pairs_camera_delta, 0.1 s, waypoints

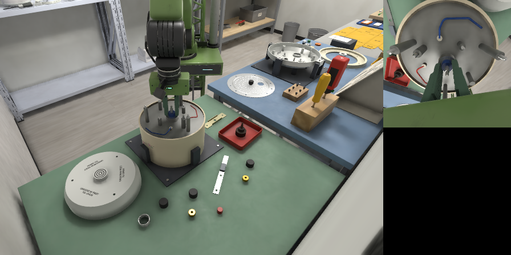R -63 -42 734, 0 75 66, -100 -1 0, 22. Base. Camera 585, 0 -75 -66

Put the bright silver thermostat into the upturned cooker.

position x=+0 y=+4 z=+3 rotation rx=+0.1 ry=+0.0 rz=+0.1 grip=-12 | base forward=+0 left=+0 turn_left=-0.1
